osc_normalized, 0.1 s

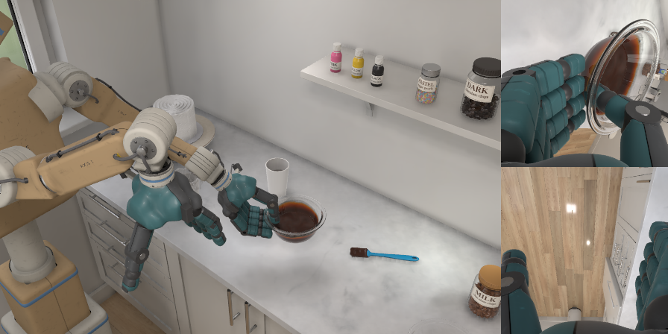R 635 69 469, 0 0 -100, 0 100 0, 156, tips 0 -96 181, 43 93 184, 14 93 184, -14 93 184, -43 93 184. L 502 512 161, 53 41 -74, 58 46 67, 0, tips 0 16 180, 43 -10 183, 14 -10 183, -14 -10 183, -43 -10 183. Camera 1253 -347 1207, -55 58 -60, 74 67 -3

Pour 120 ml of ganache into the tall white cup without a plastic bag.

[0.002, -0.001, -0.001, 0.000, 0.000, 0.000, -1.00, 0.000, 0.000, 0.000, 0.000, 0.000, 0.000, 0.000, 0.000, 0.000, 0.000, 0.000, 0.000, 0.000, 0.000, 0.000, -0.030, 0.067, 0.026, -0.003, -0.027, 0.097, 1.00, 0.000, 0.000, 0.000, 0.000, 0.000, 0.000, 0.000, 0.000, 0.000, 0.000, 0.000, 0.000, 0.000, 0.000, 0.000]
